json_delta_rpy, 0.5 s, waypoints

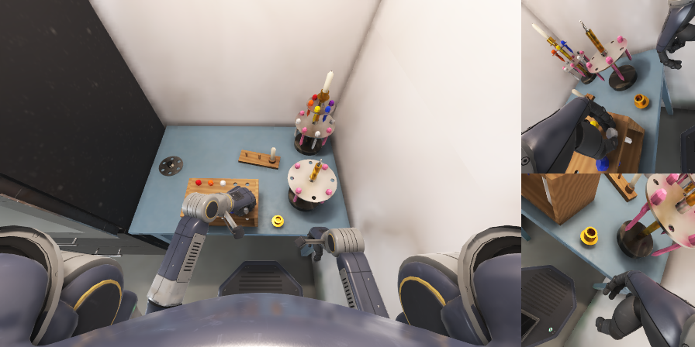R 212 -190 63, -42 1 -91, 91 0 -42, 41, tips 15 19 124, 24 75 126, 7 74 125, -10 40 66, -22 39 60. L 340 52 135, 0 -1 -100, -70 71 -1, 14, tips 15 -31 125, 24 -59 126, 7 -61 126, -10 -40 65, -22 -39 59. Base. Head 0 59. Camera 99 0 786, 52 0 -86, 0 -100 0

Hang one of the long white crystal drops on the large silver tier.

{"right": {"position": {"x": 0.3, "y": 0.0, "z": 0.0}, "rotation": {"roll": 0.2, "pitch": 0.3, "yaw": 0.5}, "grip": 0.43, "thumb": {"thumb_x": 0.0, "thumb_y": -0.5, "thumb_z": 0.0}, "middle": {"middle_x": -0.1, "middle_y": -0.2, "middle_z": -0.1}, "ring": {"ring_x": 0.0, "ring_y": 0.1, "ring_z": -0.5}, "little": {"little_x": 0.6, "little_y": 0.1, "little_z": -0.6}}, "left": {"position": {"x": 0.3, "y": 0.4, "z": 10.0}, "grip": 0.00, "thumb": {"thumb_x": 0.9, "thumb_y": -9.9, "thumb_z": -2.4}, "index": {"index_x": -0.8, "index_y": 3.8, "index_z": -1.2}, "middle": {"middle_x": -0.6, "middle_y": 4.7, "middle_z": -2.2}, "ring": {"ring_x": 0.1, "ring_y": 0.0, "ring_z": -5.7}, "little": {"little_x": 0.9, "little_y": -0.5, "little_z": -4.1}}, "base": {"forward": -0.1, "left": 0.1, "turn_left": 0.0}}
